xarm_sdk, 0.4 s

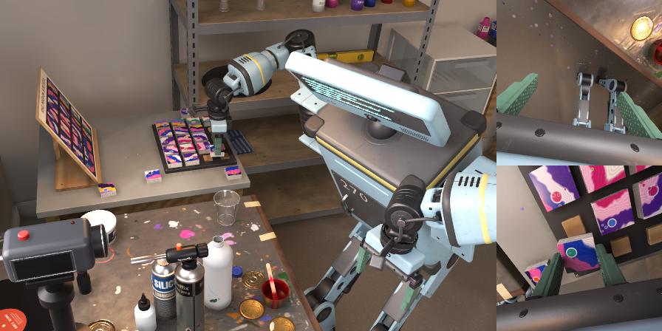R 183 -581 60, 0 -1 -100, -50 -87 1, 45. L 324 218 213, 0 -2 -100, 0 -100 2, 110. Base. Camera 1027 601 1026, -52 -63 -58, -79 61 5
right.set_servo_cartesian([182.6, -581.4, 60.1, 179.4, -0.6, -29.8])
right.set_gripper_position(346)
left.set_servo_cartesian([324.2, 218.4, 212.6, 179.0, 0.0, 0.0])
left.set_gripper_position(850)
base.move(0.0, 0.0, 0.0)

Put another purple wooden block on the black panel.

right.set_servo_cartesian([157.2, -575.1, 57.9, 179.4, -0.1, -20.8])
right.set_gripper_position(255)
left.set_servo_cartesian([324.4, 218.4, 212.2, 179.1, 0.1, 0.0])
base.move(-0.1, -0.2, 0.0)
